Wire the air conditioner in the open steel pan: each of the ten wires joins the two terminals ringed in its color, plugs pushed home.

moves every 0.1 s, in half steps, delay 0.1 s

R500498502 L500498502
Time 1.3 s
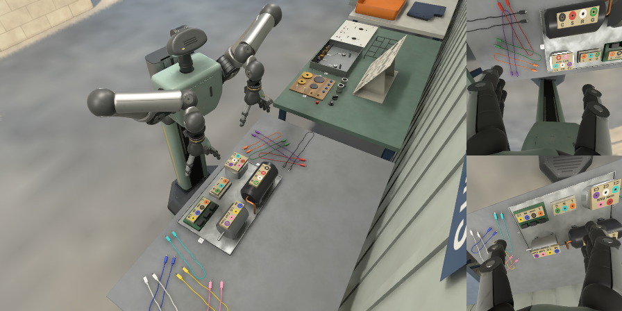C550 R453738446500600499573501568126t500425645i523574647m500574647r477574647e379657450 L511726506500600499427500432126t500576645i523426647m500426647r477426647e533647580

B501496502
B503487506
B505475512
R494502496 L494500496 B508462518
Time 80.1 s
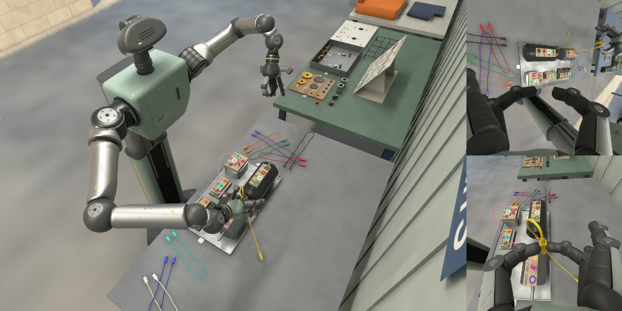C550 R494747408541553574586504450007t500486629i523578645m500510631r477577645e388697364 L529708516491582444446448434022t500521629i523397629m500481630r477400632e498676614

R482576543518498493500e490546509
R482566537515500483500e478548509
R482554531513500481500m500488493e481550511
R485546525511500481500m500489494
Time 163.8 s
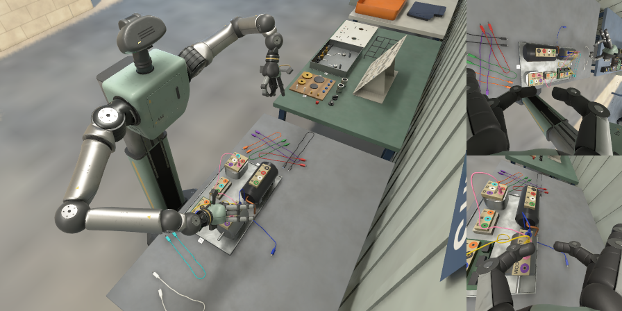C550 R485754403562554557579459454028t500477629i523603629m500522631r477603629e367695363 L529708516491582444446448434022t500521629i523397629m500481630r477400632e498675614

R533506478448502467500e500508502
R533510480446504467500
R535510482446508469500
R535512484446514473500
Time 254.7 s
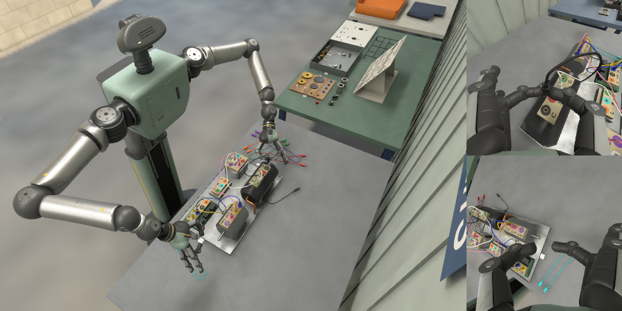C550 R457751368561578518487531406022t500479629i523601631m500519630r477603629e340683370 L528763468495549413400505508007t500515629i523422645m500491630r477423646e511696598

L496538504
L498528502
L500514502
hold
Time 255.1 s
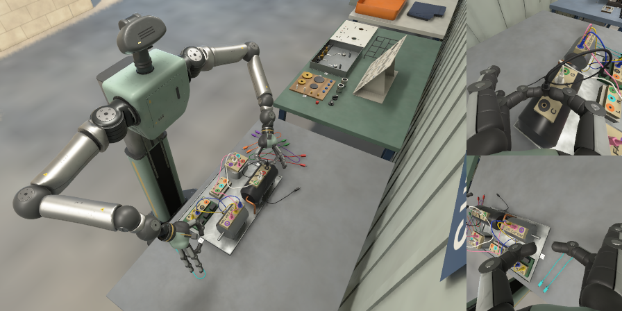C550 R457751368561578517487531406022t500479629i523601631m500519630r477603629e340683370 L528770469496549413400504507007t500515629i523422645m500491630r477423646e511699597

hold
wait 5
L501502510498500500500t500491494i500499499m500514491r500499499
L501506518t500489493m500517489
L501512518498500500500
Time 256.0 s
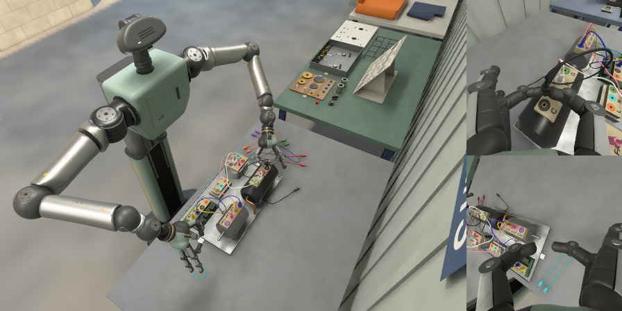C550 R457751368561578518487531406022t500479629i523601631m500519630r477603629e340683370 L528771470496548412400504507006t500515629i523422645m500491630r477423645e511699598

L501514512i500501500
L498514506i500501500
L498510502
L498510500
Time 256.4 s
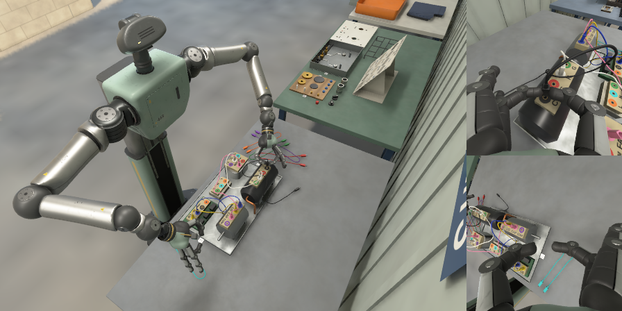C550 R457751368561578517487531406022t500479629i523601631m500519630r477603629e340683370 L528774472496548412400504507006t500515629i523423645m500491630r477422645e510700598

L498510500
L498512502
L498514502
hold
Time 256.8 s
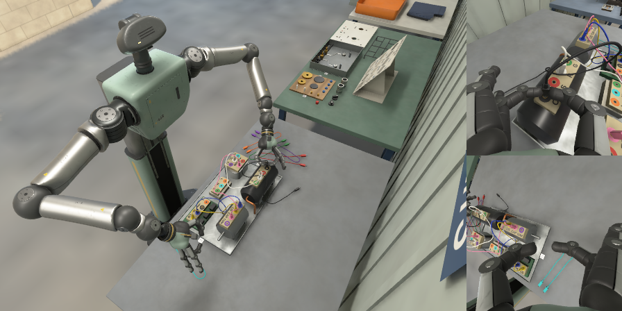C550 R457751368561578518487531406022t500479629i523601631m500519630r477603629e340683370 L528776471496548412400504507006t500515629i523423645m500491630r477422645e510701597

Lt500487492m500521486
Lt500485490m500524483
Lt500483489m500527480
L500506502t500480486m500530475
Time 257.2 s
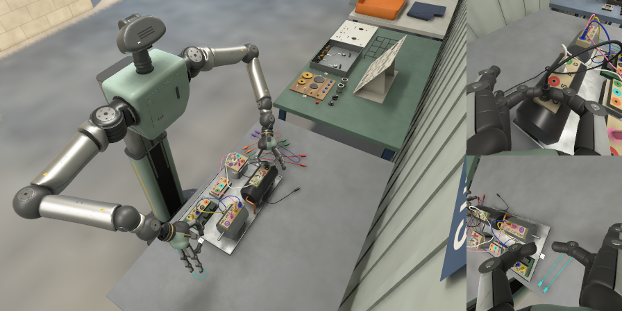C550 R457751368561578518487531406022t500479629i523601631m500519630r477603629e340683370 L528777471496547412400504507006t500514628i523423645m500490630r477422645e510702597

L500510502t500478484m500533471
L500514502
L500516502r500501501
L500516502
L500514502
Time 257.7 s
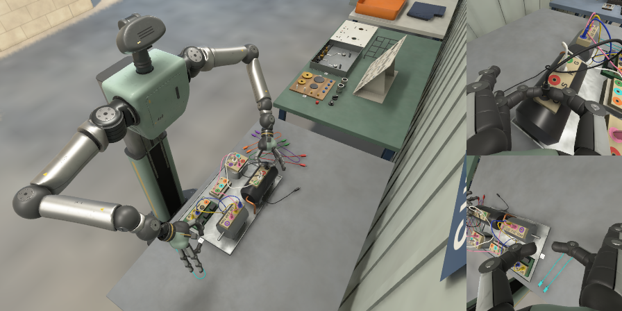C550 R457751368561578517487531406022t500479629i523601631m500519630r477603629e341683370 L528778471496547412400504507006t500514628i523423645m500490630r477422645e511703596

hold
hold
L500508502
L500502502t500483488m500527479
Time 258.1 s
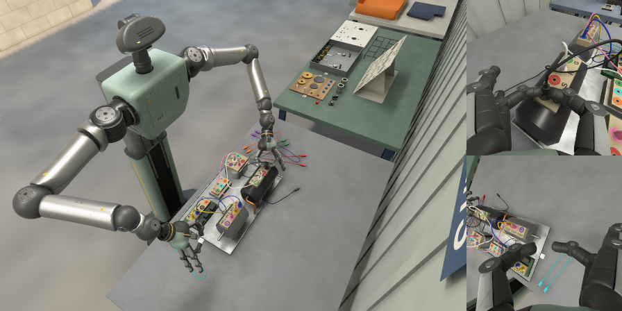C550 R457751368561578517487531406022t500479629i523601631m500519630r477603629e341683370 L528778471496547412400504507006t500514628i523423645m500490630r477423645e511703596

L500500502t500494496m500511494
Lt500501500m500501500
Lm500499500
Lt500501500
Lt500501500m500499500
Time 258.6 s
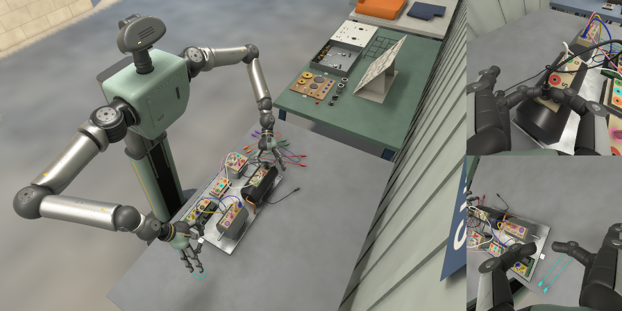C550 R457751368561578518487531406022t500479629i523601631m500519630r477603629e340683370 L528778471496548412400504507009t500516629i523423645m500489631r477423646e511702597

Lt500503500i500497499m500497500r500497498
Lt500506500i500490495m500492500r500489495
Lt500506500i500486493r500486492
L498498502t500503500i500486492m500496499r500484490
L498494502t500499500i500487492r500487490
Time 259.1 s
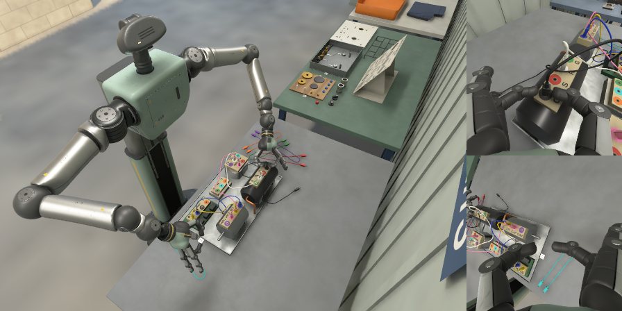C550 R457751368561578518487531406022t500479629i523601631m500519630r477603629e340683370 L528778471496548412400504507022t500522629i523410639m500482631r477410639e510702597

L498480504t500499500i500489492m500499500r500489491
L500464508i500492493r500493494
L501454522r500495496
L500452538i500496496
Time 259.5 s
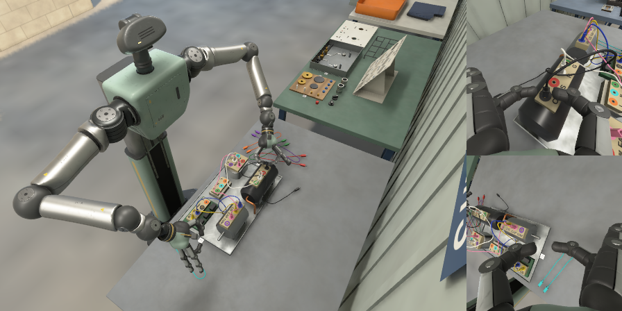C550 R457751368561578518487531406022t500479629i523601631m500519630r477603629e340683370 L528773473496548412400504507021t500521628i523401632m500482631r477399630e510700598

L503448552i500498498
L501448558
L503450558500502498500
L503452552504506494500i500495496
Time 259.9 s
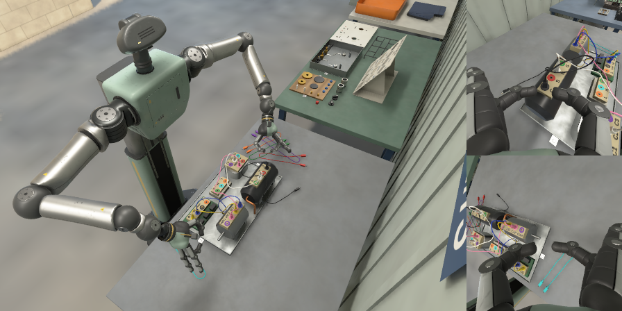C550 R457751368561578518487531406022t500479629i523601631m500519630r477603629e340683370 L528762484496548412400504507022t500521628i523403634m500481631r477397629e504692608

L512458533506506492500
L523470513505508490500
L535482488507510486500
L548494467511512481500i500498498
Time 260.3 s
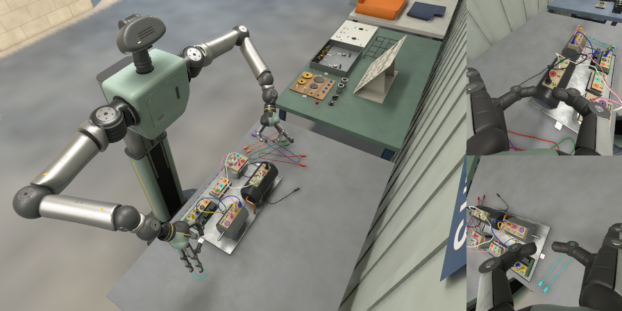C550 R457751368561578517487531406022t500479629i523601631m500519630r477603629e340683370 L532755490495552414401511512022t500521629i523399631m500481631r477397629e499686613

L561506446515516477500
L568514432516518473500e569528416
L576520420516516471500i500498498e570526402
L576526420514514469500i500497497e562522398
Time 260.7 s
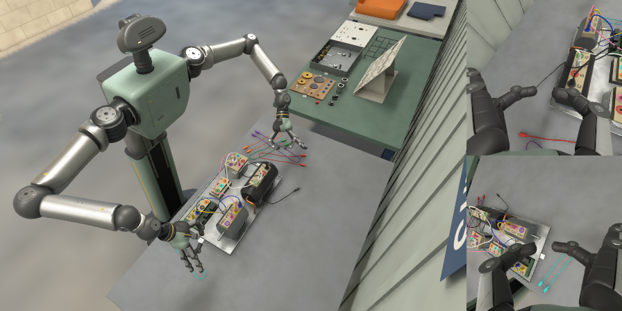C550 R457751368560578517487531406022t500479629i523601631m500519630r477603629e341683370 L546757477496561421407526525022t500521629i523399631m500481631r477397629e510691600

L564538430518512469500e552518401
L551550445526508470500e544512401
L536560464536508472500e537504404
L525562475545510473500e532496398
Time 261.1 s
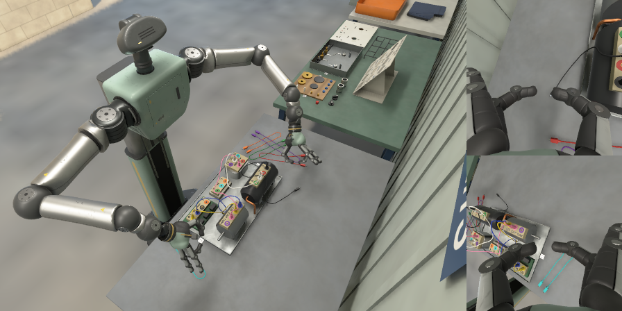C550 R457751368560578517487531406022t500479629i523601631m500519630r477603629e340683370 L561768462505576435418540541022t500521629i523399631m500481631r477397629e524695575

L515558485549512473500e528488394
L508552492551512475500
L504548496553514475500
L502546498555516475500
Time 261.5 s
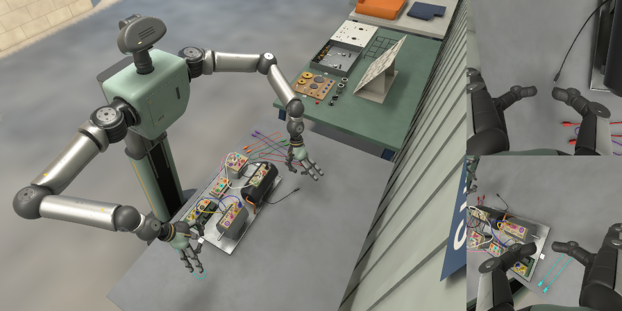C550 R457751368560578517487531406022t500479629i523601631m500519630r477603629e340683370 L564781460515593466430534563022t500521629i523399631m500481631r477397629e529693552

L502544500555514473500
L500544500555512473500
L500546498552512471500
L502548498548510471500
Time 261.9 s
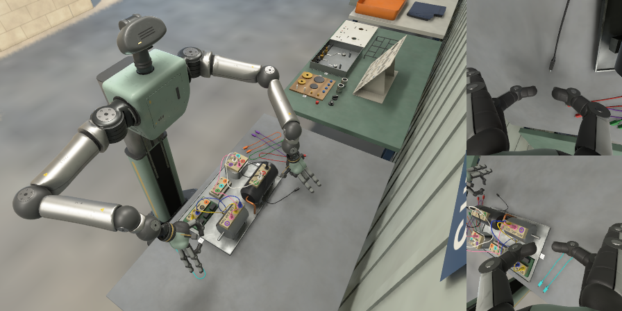C550 R457751368560578517487531406022t500479629i523601631m500519630r477603629e340683370 L565790460530595498441520578022t500521629i523399631m500481631r477397629e528693531

L502548498541506474500
L500542498527502480500
L498526502513500489500
L498510504
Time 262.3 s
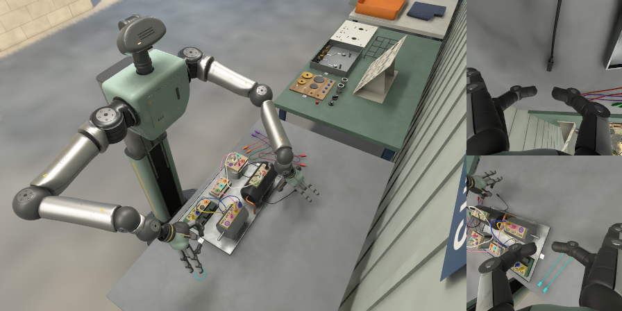C550 R457751367561578518487531406022t500479629i523601631m500519630r477603629e340683370 L566799460545587521446508584022t500521629i523399631m500481631r477397629e518699508

hold
hold
hold
hold
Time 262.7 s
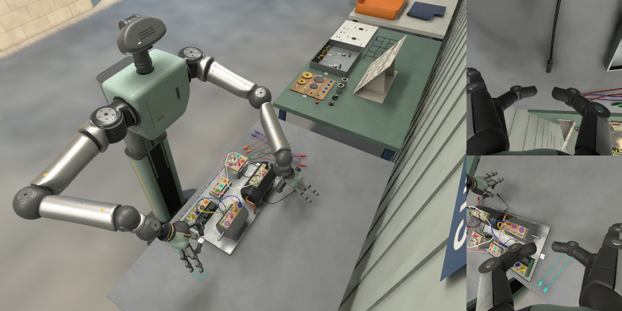C550 R457751368561578518487531406022t500479629i523601631m500519630r477603629e340683370 L566800460545587521446508584022t500521629i523399631m500481631r477397629e517701506

L498500504
hold
hold
hold
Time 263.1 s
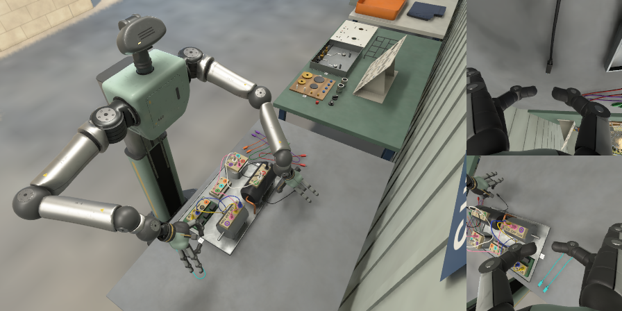C550 R457751367561578518487531406022t500479629i523601631m500519630r477603629e340683370 L566800460545587521446508584022t500521629i523399631m500481631r477397629e517701506

hold
L494508502500502500500
L492518502500504500500
L492528502500504500500e489512489
L492532502500504500500
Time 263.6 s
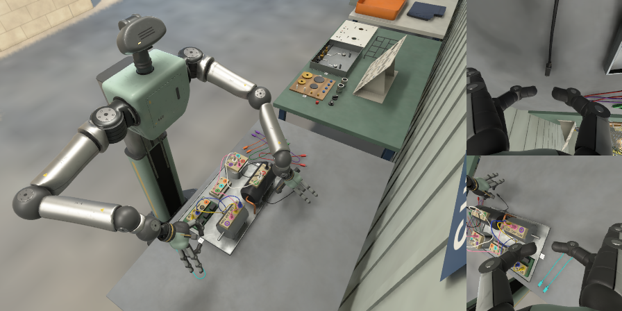C550 R457751368561578518487531406022t500479629i523601631m500519630r477603629e340683370 L565802460546586521447507585022t500521629i523399631m500481631r477397629e517702506

L494530500
L496530500
L500524504
L500520504
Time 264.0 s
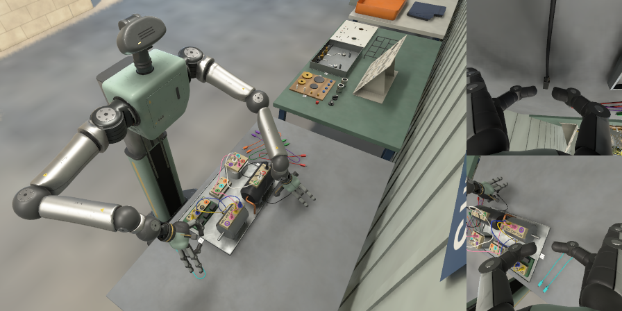C550 R457751367561578518487531406022t500479629i523601631m500519630r477603629e340683370 L564810460546586520449507585022t500521629i523399631m500481631r477397629e514707503

L498514502
L496510502
Li500498498
L498504502
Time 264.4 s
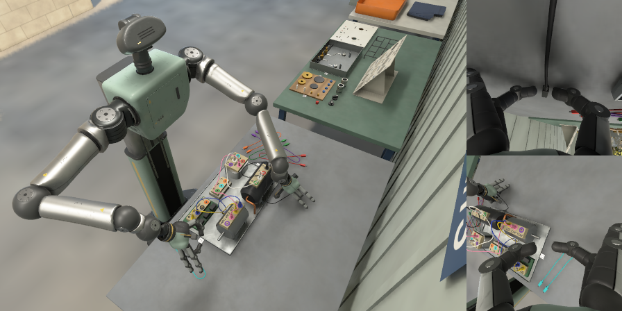C550 R457751368561578518487531406022t500479629i523601631m500519630r477603629e340683370 L564812460546586520448508585021t500521628i523398630m500481631r477397629e513708503

Lt500500501
Lt500497501i500499499m500504500
Lt500496501m500505500
Lt500496501m500505500
Lt500496501m500505500
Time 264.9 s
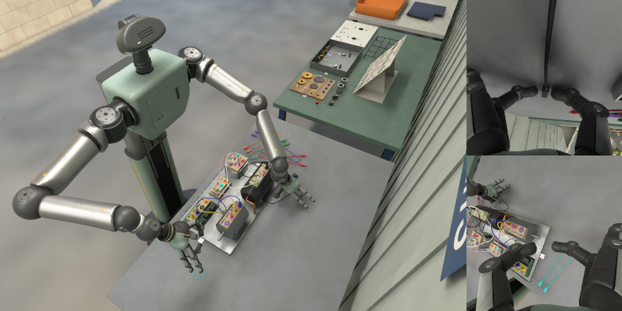C550 R457751368561578518487531406022t500479629i523601631m500519630r477603629e340683370 L564812460546586520448508585017t500519628i523398630m500484631r477397629e513708503

Lm500505500
Lt500497501m500505500
Lt500497500m500505500
Lt500501500m500501499
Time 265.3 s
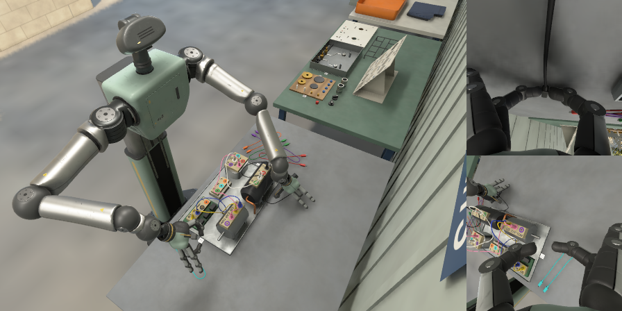C550 R457751368561578518487531406022t500479629i523601631m500519630r477603629e340683370 L564812460546586520448508585008t500515629i523398630m500490631r477397629e513708503

Lt500499499i500501500m500504497r500503503
Lt500499498i500504503m500505496r500506505
Lt500497499i500506505r500506505
Li500507506m500505498r500506505
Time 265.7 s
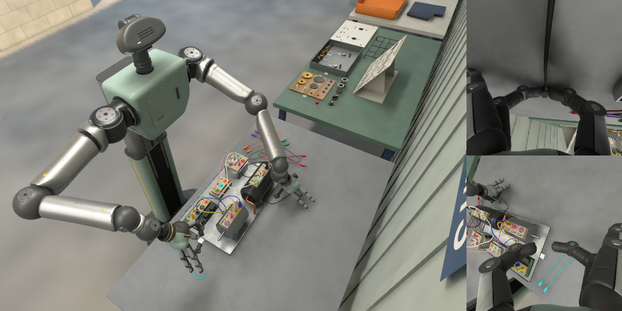C550 R457751368561578518487531406022t500479629i523601631m500519630r477603629e340683370 L564812459546586519449509585007t500515628i523400631m500491630r477401632e513708503

Li500507506r500506505
Li500507506r500506505
hold
L496494508t500494497i500506505m500510495r500501501
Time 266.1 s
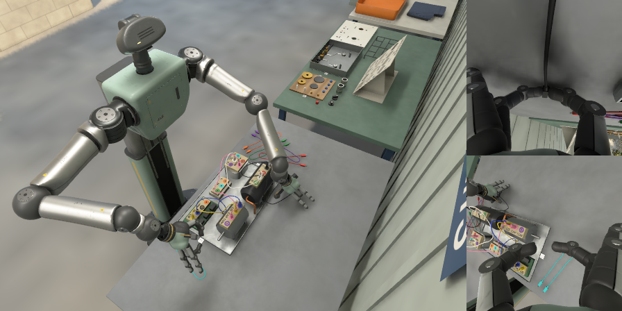C550 R457751368561578518487531406022t500479629i523601631m500519630r477603629e340683370 L565812459547587518449510585006t500515628i523401633m500491630r477407637e514708504

L496474508t500490494m500516490
L498446506502502502500t500487492i500507505m500520486r500501500
L498418504498500506500t500489493i500505504m500517488r500502501
L492394504495500510500t500490495i500504503m500516491r500502501
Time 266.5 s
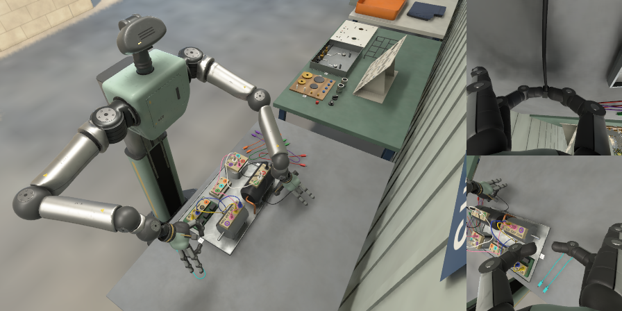C550 R457751367561578518487531406022t500479629i523601631m500519630r477603629e340683370 L564802460545587518449508586005t500514628i523410639m500492630r477411640e518701508

L488376507491500517500t500491495m500514492e536412538
L486368507489500521500t500490495m500516491r500498498e530384536
Re504500498 L484368507487498523500t500489493m500518488e520376539
L475384509487498525500t500487493m500519487e513396545
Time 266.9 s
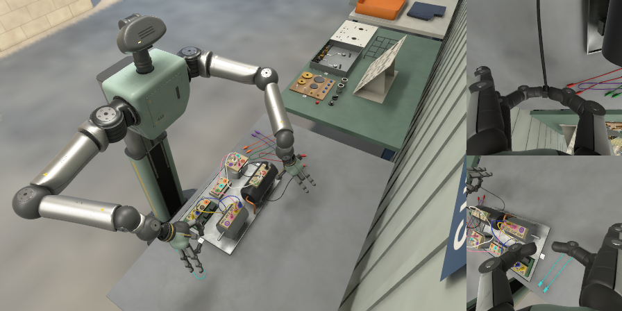C550 R457751368560578518487531406022t500479629i523601631m500519630r477603629e340682370 L561779460535593512449509585004t500514628i523411640m500492630r477416643e524685516

L465398514487500525500t500487492m500520486e505402546
L451424519487500523500e503424550
L437452522487498521500e505458552
L419476525487498523500e509486560
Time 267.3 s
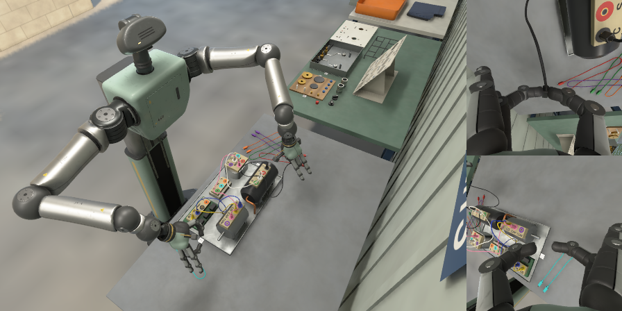C550 R457751367561578518487531406022t500479629i523601631m500519630r477603629e340683370 L552760462520598502447509585004t500514628i523411640m500492630r477416643e526664527

L400490530486500527500e512504571
L384494533482500531500e511512582
L374498537480500533500
L380498535480500533500
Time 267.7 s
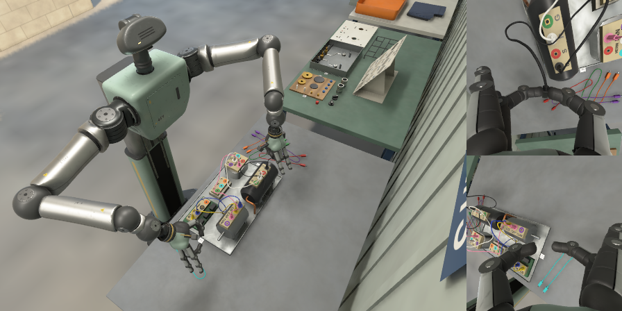C550 R457751368561578518487531406022t500479629i523601631m500519630r477603629e340683370 L530758468501600490445509583004t500514628i523411640m500492630r477416643e528663542

L390500532480500531500
L407502523484500527500
L424504510487500523500
L429504490487500523500t500488493m500519488r500495497
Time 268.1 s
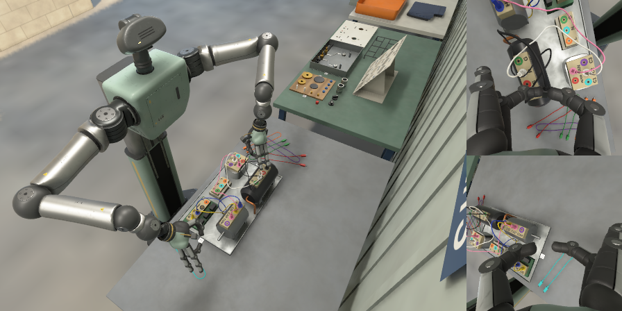C550 R457751368561578518487531406022t500479629i523601631m500519630r477603629e340683370 L507758473481596477444509582004t500514628i523411640m500492630r477416643e528670559

L428504468487500523500t500492495i500501501m500513492r500496497
L415502449484500527500t500494497m500510495
L404502433482500531500r500497498
L398504428480500533500t500493496m500511493e506546460
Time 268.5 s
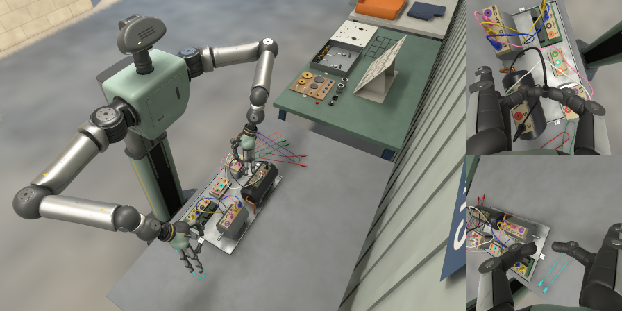C550 R457751368561578518487531406022t500479629i523601631m500519630r477603629e340683370 L487759462461586466443506582005t500514629i523412641m500492631r477416643e529679558

L393506424480500531500t500492495i500499499m500513491
L393506424480500531500t500491494m500515490
L396510428480500529500t500489494i500501500m500517489
L406512435483500525500t500488493i500503502m500519487e491564446
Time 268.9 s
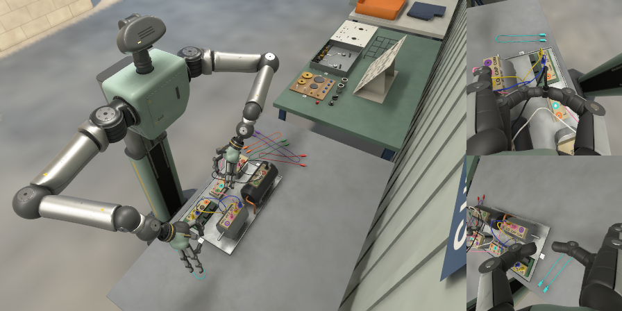C550 R457751367560578518487531406022t500479629i523601631m500519630r477603629e340682370 L465760445443570456442505581004t500514628i523412640m500492631r477414642e529692547

L417514443487500521500t500487492i500504502m500520486e489554447
L435524456489500517500t500486492i500504502m500521485
L452540469489500513500t500488493i500502501m500520487
L465564478491498513500t500490494i500503501m500517489
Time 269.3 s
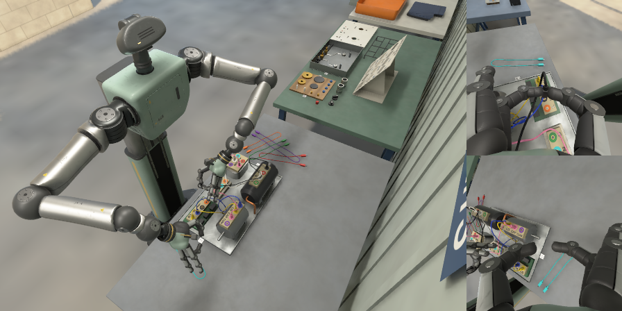C550 R457751367561578518487531406022t500479629i523601631m500519630r477603629e340683370 L451764434435559451442504581004t500513629i523417643m500491631r477414642e527701538

L471586484491498515500t500493496i500504502m500512493r500498499
L479592491493500512500t500492496m500513492e471566486
L488588497494500506500t500493496i500503501m500512493r500498498e475550485
L494574500496500502500t500493497m500511494
